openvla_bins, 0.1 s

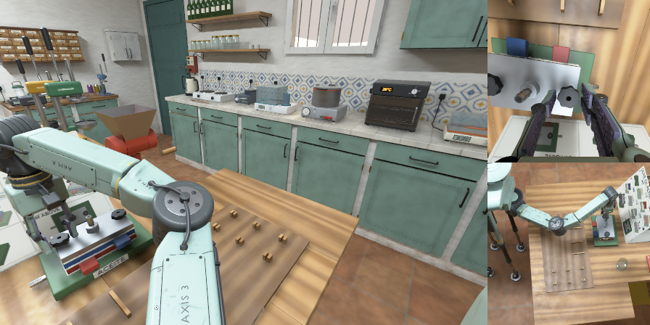R -429 172 532, 1 91 42, -55 36 -75, 44. Base. Camera 1367, 0 -90 -43

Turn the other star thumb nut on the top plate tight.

128 128 128 128 129 128 63 128 128 128
